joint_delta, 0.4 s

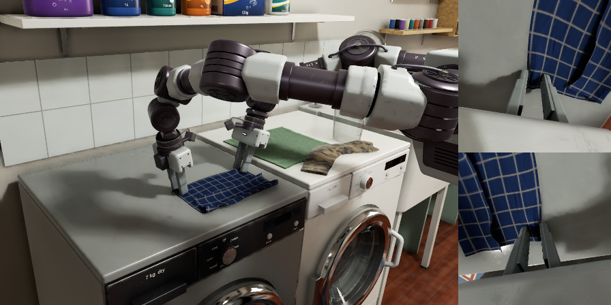R joints 96 -16 -128 45 -41 38 78, 603 155 852, -1 34 -94, 100 2 -1, 20. L joints 100 38 -126 58 -62 33 25, 599 370 851, 1 -20 -98, -100 -2 0, 25. Torso joints 679. Camera -208 910 1345, 70 -61 -36, -65 -76 3

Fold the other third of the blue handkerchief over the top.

R502516519545496464507486 L499521513538502476513483
